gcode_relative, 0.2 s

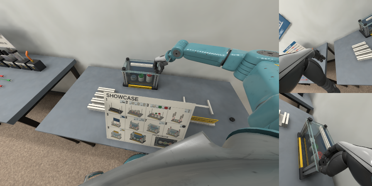R 586 -333 962, -1 0 -100, 97 22 -1, 19, tips 14 30 124, 24 66 126, 5 63 125. L 423 377 1213, 0 0 -100, -100 0 0, 96, tips 15 12 123, 21 -106 124, 4 -106 125. Base. Head -20 52. Camera 127 -26 1390, 58 -21 -79, -34 -94 0

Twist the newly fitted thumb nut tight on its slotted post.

T1 G91 G1 X0.0 Y0.9 Z0.1 A-0.2 B-0.3 C-19.3 S4.5
T1 M100 (index) -0.2 -1.1 -0.2
